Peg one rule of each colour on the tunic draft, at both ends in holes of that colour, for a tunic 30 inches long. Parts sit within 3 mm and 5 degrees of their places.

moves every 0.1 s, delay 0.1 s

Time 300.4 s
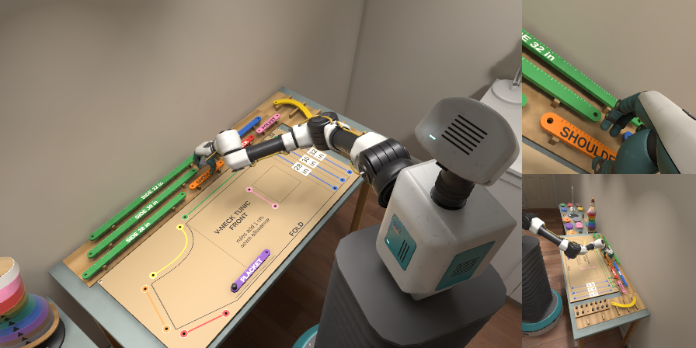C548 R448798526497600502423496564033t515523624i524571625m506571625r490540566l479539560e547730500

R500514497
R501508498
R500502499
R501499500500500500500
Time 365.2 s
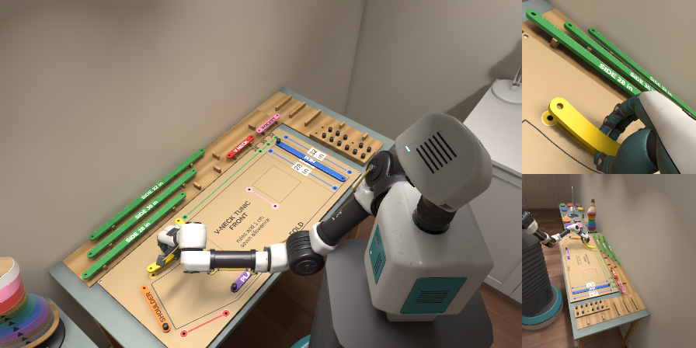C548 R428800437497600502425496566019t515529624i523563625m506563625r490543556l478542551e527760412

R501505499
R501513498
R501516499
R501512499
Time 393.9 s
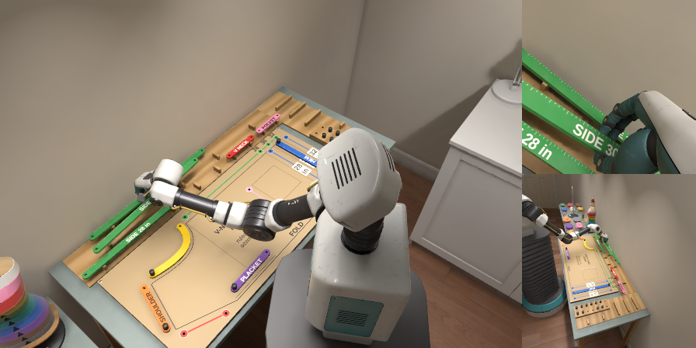C548 R406791483497600502416496554019t515528624i524562625m507562626r490541557l479541551e500755436

R525498494500486500500
R519498495500489500500
R514498496500492500500
R507498497
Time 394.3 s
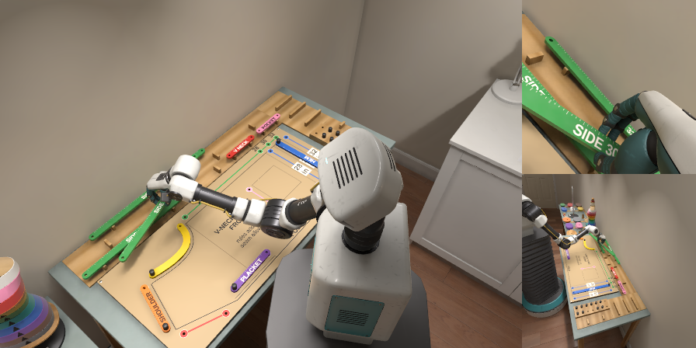C548 R415791482496600502407495537019t515528624i524562625m507563626r490542556l478541551e512760441

R503498498
hold
hold
B500499496
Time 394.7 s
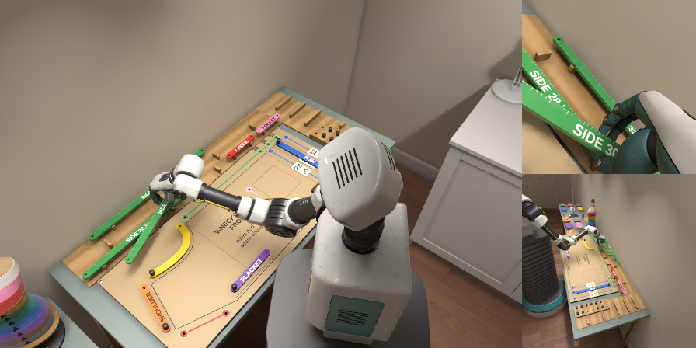C548 R417791481496600502406496533019t515528624i524562625m507563626r490542556l478541551e514761442

B499497484
B499493466
B498490450
B498487439
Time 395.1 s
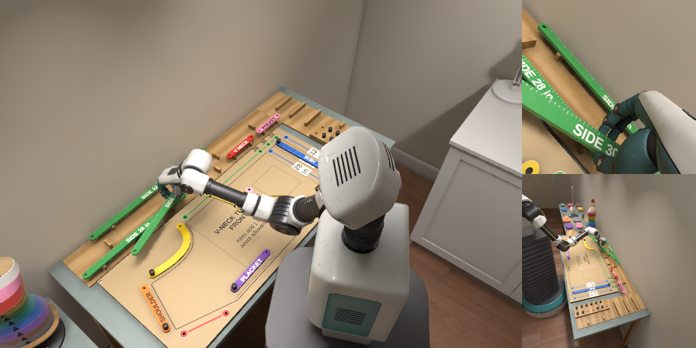C548 R425791491496600502408496540019t515528624i524562625m507563626r490542556l478541551e518761445

R502498500499499500500 B497486434
B497486434
R500497498500500500500 B497488440
B498491451
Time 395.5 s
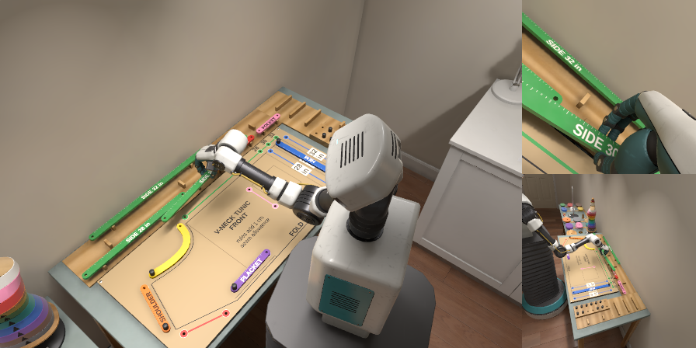C548 R454791516497600502417496556019t515528624i524562625m507563626r490542556l478541551e536761454

B499494467
B500497485
Rt502514496m499492496r500501500
hold
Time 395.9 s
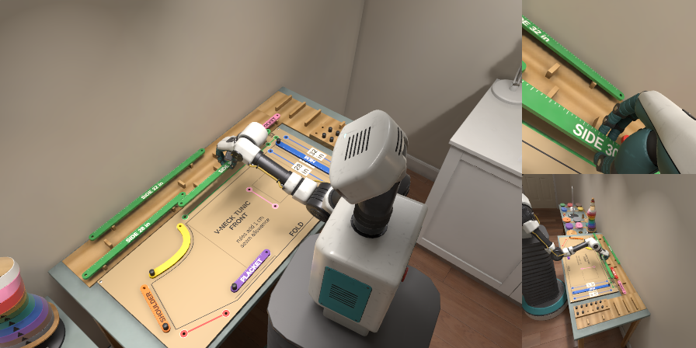C548 R467791525497600502422496563019t515528624i524562625m507562626r490542556l478541551e545761456

hold
hold
hold
R503508499
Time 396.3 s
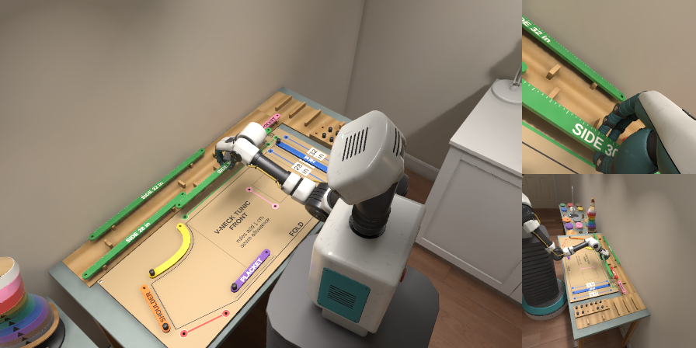C548 R467791525497600502422496562019t516528624i524562625m506562625r490543556l478541551e545761456

R503518500m500494498
R504523500
R503519500500501500500
R503511499
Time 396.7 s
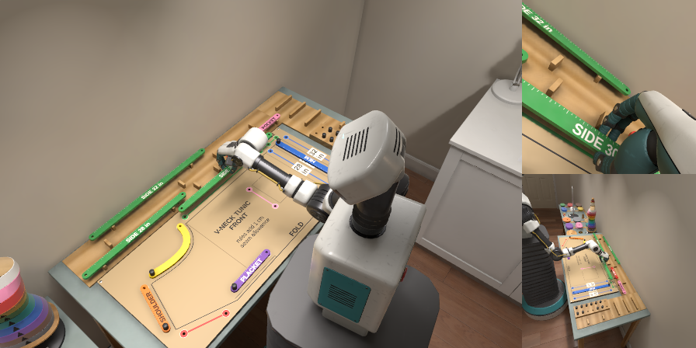C548 R468798525497600502422496563019t516528624i524562625m506562625r490543556l478541551e546761455

hold
hold
hold
hold
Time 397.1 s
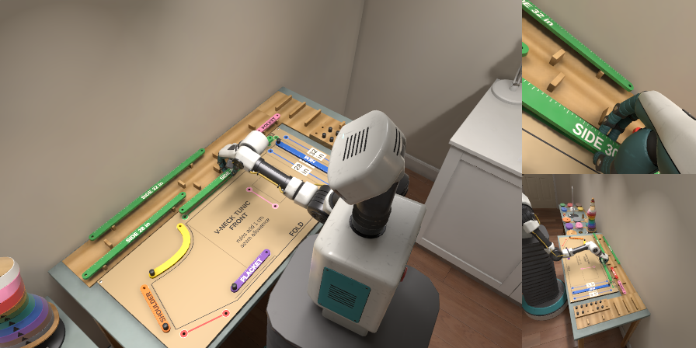C548 R468800525497600502423496563019t516528624i524562625m506562625r490543556l478541551e547762455

R500505499500499500500
R500512499500498500500
R500515498
R500512498
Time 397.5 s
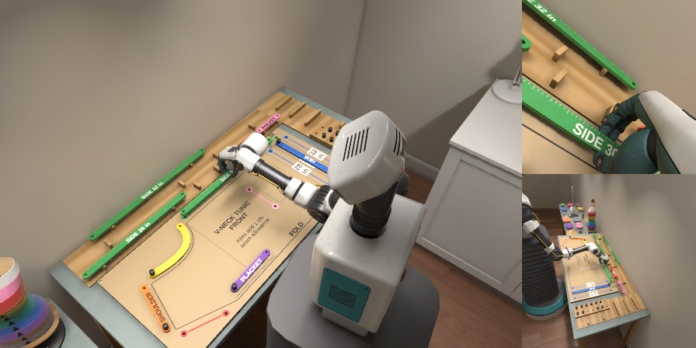C548 R468804525497600502422496562019t516528624i524562625m506562625r490543556l478541551e547762455

R500507498t500514496m499493497
hold
hold
hold
